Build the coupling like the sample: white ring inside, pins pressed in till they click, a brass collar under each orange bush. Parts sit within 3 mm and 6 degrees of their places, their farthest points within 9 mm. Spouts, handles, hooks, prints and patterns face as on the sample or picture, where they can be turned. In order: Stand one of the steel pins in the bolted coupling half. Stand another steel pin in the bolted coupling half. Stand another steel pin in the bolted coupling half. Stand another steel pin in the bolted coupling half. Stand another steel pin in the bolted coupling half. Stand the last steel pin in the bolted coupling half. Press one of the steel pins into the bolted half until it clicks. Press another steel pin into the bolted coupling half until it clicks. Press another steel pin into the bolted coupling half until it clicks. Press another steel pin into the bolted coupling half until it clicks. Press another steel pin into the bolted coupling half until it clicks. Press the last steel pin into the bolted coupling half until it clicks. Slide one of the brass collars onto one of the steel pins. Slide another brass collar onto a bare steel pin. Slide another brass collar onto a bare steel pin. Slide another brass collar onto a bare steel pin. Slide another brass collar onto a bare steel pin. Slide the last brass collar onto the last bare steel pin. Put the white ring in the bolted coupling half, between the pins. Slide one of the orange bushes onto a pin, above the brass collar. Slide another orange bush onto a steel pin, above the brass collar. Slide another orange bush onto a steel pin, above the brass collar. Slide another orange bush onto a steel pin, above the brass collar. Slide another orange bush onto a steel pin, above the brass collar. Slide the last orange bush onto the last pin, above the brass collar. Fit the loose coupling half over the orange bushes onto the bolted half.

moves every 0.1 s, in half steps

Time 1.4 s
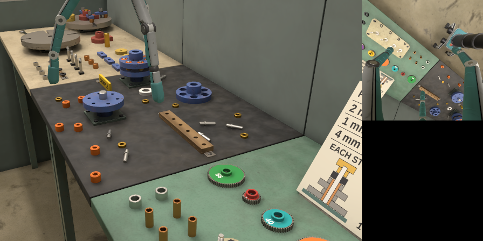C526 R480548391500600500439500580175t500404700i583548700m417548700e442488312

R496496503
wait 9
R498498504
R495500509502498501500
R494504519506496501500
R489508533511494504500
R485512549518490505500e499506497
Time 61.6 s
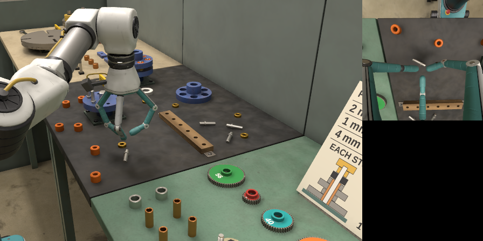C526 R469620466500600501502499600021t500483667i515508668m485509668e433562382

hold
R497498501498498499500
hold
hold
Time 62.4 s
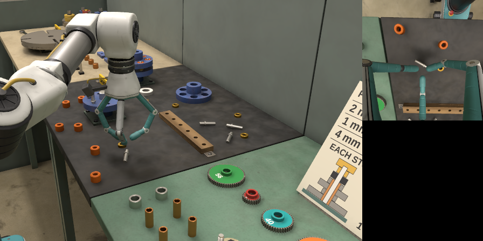C526 R470624463500600500500500600021t500483667i515508668m485509668e432561381

R499562461
R498562470501498498500
R499556481
R498536492
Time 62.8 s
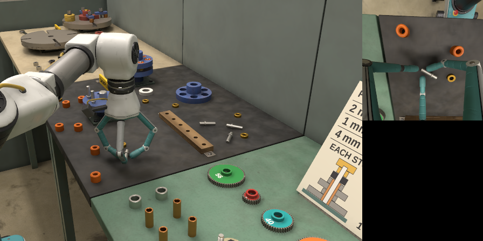C526 R470633458500600500499500600021t500483667i515508668m485509668e429560377

R498518499
R497506501
Rt500502501i497499500m503499500
Rt500504501i495498500m505498500
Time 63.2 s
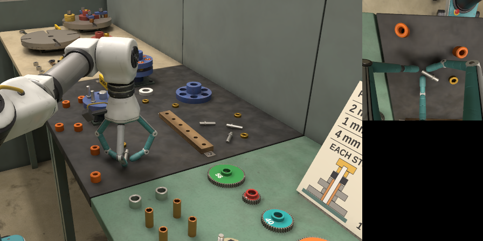C526 R470634458501600500499500600018t500485667i513508668m486508668e428561376

Rt500504501i496497500m504497500
Rt500504501i496497500m504497500
Rt500504501i497498500m504498500
Rt500499500i498500499m502499499
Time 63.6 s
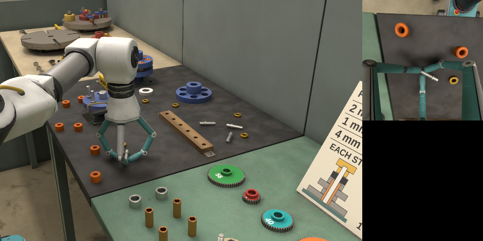C526 R470634458501600500499500600009t500490667i510505668m490505668e428561376

Rt500501498i496498497m504498497
Rt500503497i493497495m507497495
Rt500504498i493497496
Rm506497497
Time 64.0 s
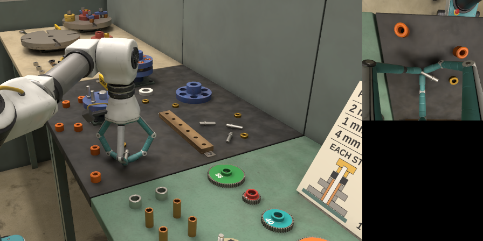C526 R470635458500600500499500600007t500490665i509504666m491505666e428561377

hold
hold
R496472503500502500500
R495448509502508501500
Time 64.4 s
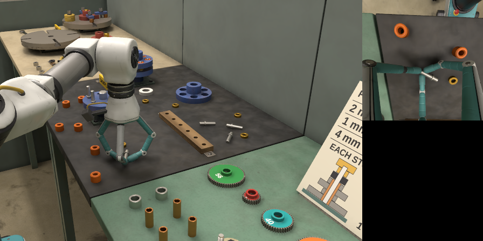C526 R470635458500600500499500600007t500491665i509504666m490504666e428561376

R489428528512530502500
R479426550521556507500
R470434570530578512500
R466444582534590517500m507498497
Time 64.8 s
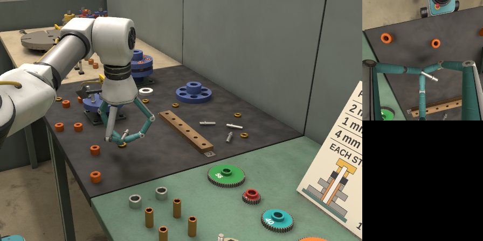C526 R467623466498599512529489595007t500491665i509504666m490504666e428560376

R466452586536594522500e465546510
R465454588537596527500
R465456588536594534500
R464458587536592538500
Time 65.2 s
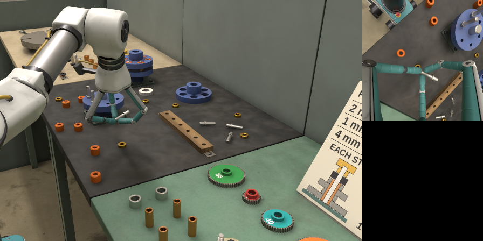C526 R462616480496595530569480570007t500491665i509504666m491505666e423568379

R465458585533590543500
R466458586533588548500
R465458588533586552500e445574550
R465460588533584557500e440576559
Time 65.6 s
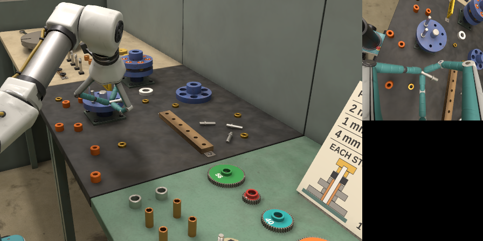C526 R456609497493585552598496521007t500491665i509504666m491505666e416579386

R464460590533580561500
R465460588532578566500
R465460588530574569500
R465462588530570574500
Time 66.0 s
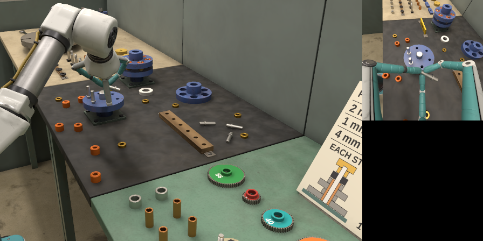C526 R451602512491571570593531481007t500491665i509504666m491505666e407591397

R464462590528566577500
R464462590529562580500
R464462590529558584500e422552596
R464464590528554586500e417548601
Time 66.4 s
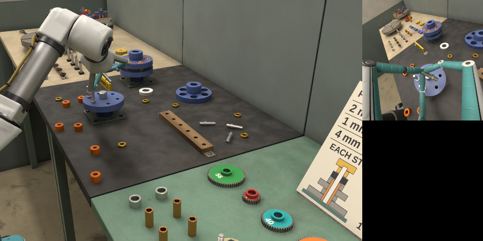C526 R446595527489554583561570462007t500491665i509504666m491505666e396600411

R464474590527548588500e412540602
R466490586526542585500
R471522573522532572500
R477554554516522554500
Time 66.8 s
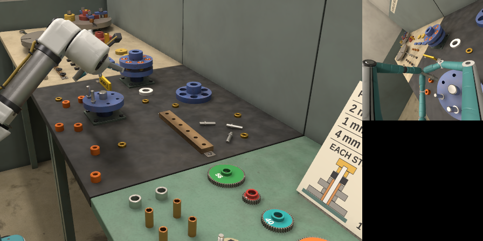C526 R441594540488537592516592465007t500491665i509504666m491505666e382606426

R485570531510512533500
R492572514
R495550504
R497528501500502500500
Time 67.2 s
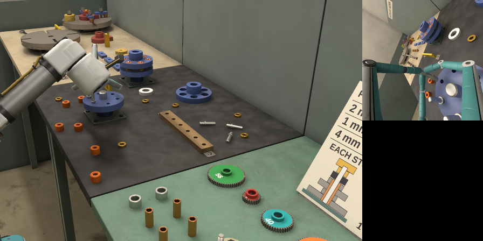C526 R440604543487533594504595468007t500491665i509504666m491505666e374606428

hold
hold
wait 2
R497506501
R497514501
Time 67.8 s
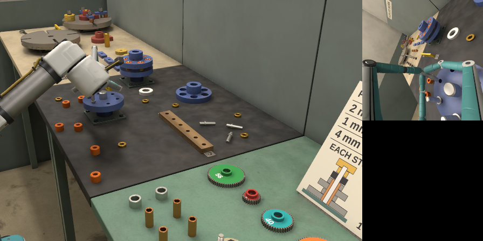C526 R440605543488533594504594467007t500491665i509504666m491505666e373606428

R496516500
R497512501
R497508501
R497506501
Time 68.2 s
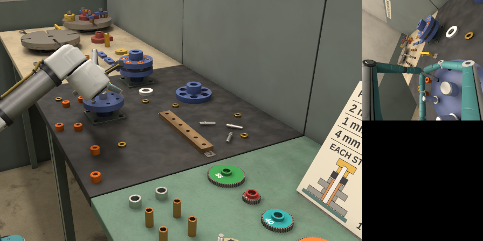C526 R440607543488533594504594467007t500491665i509504666m491505666e372606428

R499504497
R500500491
R501498485
R502500480
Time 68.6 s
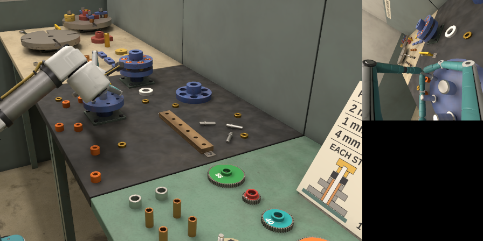C526 R440608542488533594504594467007t500491665i509504666m491505666e372606427

R501504482
R501508487
R499512493i493499497
R499514497
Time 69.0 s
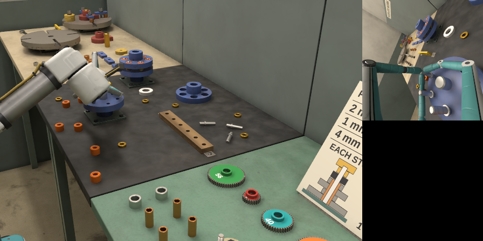C526 R440608540488533594505594467006t500491665i509503666m490504667e372606425

R498512499
hold
hold
R497504501t500502500i495499497m506500497
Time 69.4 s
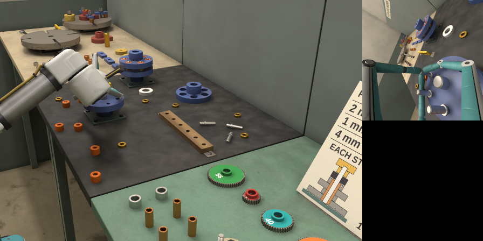C526 R441609539488533594505594467006t500490665i509503667m490503667e372606425

R497500501t500501500i498500499m502500499
R497496501t500499500i500501500m499500500
R497490501i501501500m499501500
R497482501t500498500i502501500m498501500
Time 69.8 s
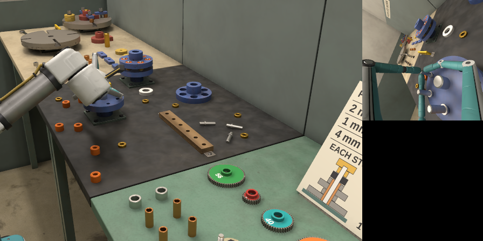C526 R440609539488533594505594467009t500489665i510504667m489504667e372606425

R497470501t500498500i502501500m498502500
R497452501t500496500i503502500m497502500
R501434498498498495500t500497501i504503500m497503500e524502506
R512420495497490476500t500497501i503503500m498503500
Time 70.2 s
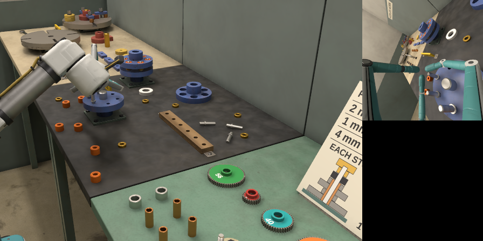C526 R441603539488533594505594467017t500485665i513506667m486506667e374606425

R525416491494482453500t500498501
R539436487490472431500t500498501
R550464484489464416500t500499501i500501500
R554490481486458410500
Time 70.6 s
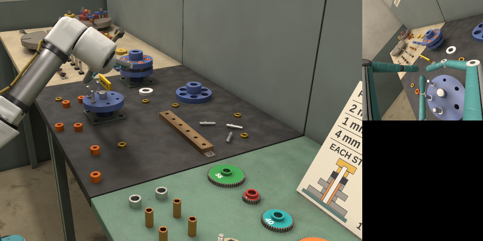C526 R446593537488541590537586466021t500483667i515508667m485508667e388604423

R556506481486454408500
R556512481486450408500
R556516481486448410500
R555516482486444413500e592456466
